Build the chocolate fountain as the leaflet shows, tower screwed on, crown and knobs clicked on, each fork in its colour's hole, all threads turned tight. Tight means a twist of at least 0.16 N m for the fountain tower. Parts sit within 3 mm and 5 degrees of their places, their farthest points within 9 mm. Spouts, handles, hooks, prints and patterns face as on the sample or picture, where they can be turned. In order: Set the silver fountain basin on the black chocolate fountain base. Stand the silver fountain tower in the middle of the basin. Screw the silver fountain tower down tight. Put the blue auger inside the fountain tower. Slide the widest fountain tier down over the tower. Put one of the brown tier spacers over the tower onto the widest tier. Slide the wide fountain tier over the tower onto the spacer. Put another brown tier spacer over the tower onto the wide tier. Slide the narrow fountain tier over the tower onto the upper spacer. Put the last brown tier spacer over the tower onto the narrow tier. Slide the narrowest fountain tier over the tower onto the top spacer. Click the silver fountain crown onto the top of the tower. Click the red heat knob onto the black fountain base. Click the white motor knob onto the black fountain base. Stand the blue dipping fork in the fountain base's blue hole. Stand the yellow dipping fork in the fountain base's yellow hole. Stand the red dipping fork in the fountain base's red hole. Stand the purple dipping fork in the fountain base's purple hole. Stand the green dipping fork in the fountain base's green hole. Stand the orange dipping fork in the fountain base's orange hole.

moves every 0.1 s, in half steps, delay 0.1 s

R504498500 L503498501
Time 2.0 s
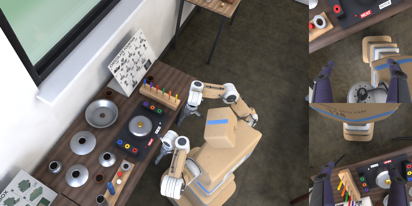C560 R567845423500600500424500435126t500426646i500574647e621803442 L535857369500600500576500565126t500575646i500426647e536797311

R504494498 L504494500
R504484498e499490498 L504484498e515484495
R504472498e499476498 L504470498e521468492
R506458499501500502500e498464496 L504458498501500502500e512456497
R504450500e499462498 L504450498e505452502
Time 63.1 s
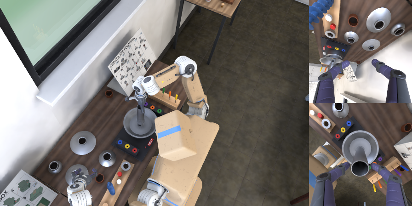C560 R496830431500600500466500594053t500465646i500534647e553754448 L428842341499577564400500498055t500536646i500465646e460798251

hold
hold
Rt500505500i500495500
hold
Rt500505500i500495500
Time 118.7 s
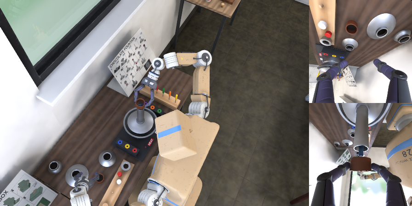C560 R497818432461560430587500451049t500467646i500533647e584789489 L427859341499576565400500498065t500541646i500460647e460805249

R507512501
hold
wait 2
R502498499
R502500499
R503504501
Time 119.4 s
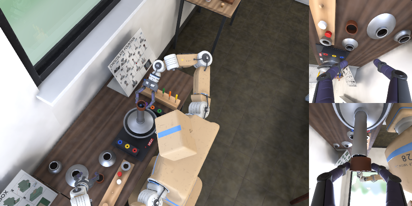C560 R498822433461560430587500451049t500467646i500533647e585791490 L427859341499576565400500498065t500541646i500460647e460805249

R503506501
R502506499
R502506499
R504506498e499494498
hold
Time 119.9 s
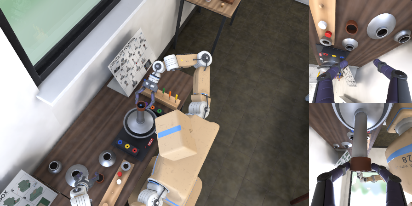C560 R498824433461560430587500451049t500467646i500533647e585792490 L428859341499576565400500498065t500541646i500460647e460805249

hold
R502498499
hold
hold
hold
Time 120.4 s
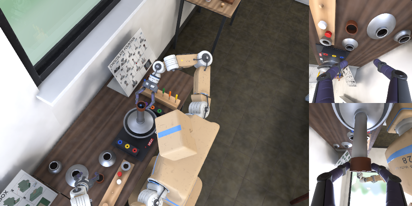C560 R498825433461560430587500451049t500467646i500533647e585791490 L428859341499576565400500498065t500541646i500460647e460804249

hold
hold
R503490501
R503484501
R502486499
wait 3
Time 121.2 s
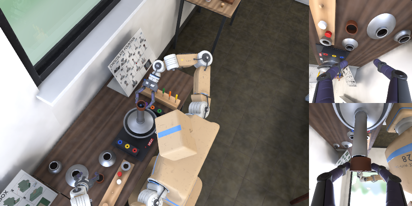C560 R498823433461560430587500451049t500467646i500533647e585790490 L427859341499576565400500498065t500541646i500460647e460804249

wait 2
R503500501
R503502501
R503506501
R504508500
R504506498
hold
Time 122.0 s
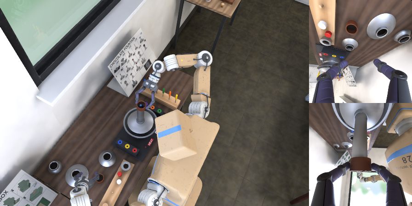C560 R498825433461560430587500451049t500467646i500533647e585791490 L427859341499576565400500498065t500541646i500460647e460804249

R502500499
hold
hold
R502508499
R502520499
R502536499
